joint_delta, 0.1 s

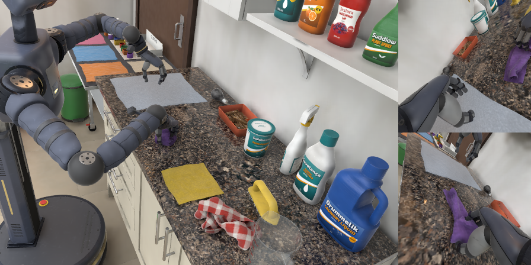R joints 67 47 -71 105 84 -52 -13, 526 -88 745, 5 11 -99, 41 90 12, 37, tips 15 19 124, 21 71 125, 4 72 125, -13 72 121, -28 74 109. L joints 93 64 -82 127 67 -76 56, 489 215 847, 0 0 -100, -99 16 0, 45, tips 15 -17 124, 21 -76 125, 4 -77 125, -13 -77 122, -28 -78 109. Torso joints 673. Base. Camera 434 -1147 1509, 18 81 -56, 98 -13 12

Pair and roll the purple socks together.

R516483493489498473507484t500510500i500493500m500492500r500492500l500490500 L500500500500500500500499t500500500i500499500m500500500r500500500l500501500 B500500500
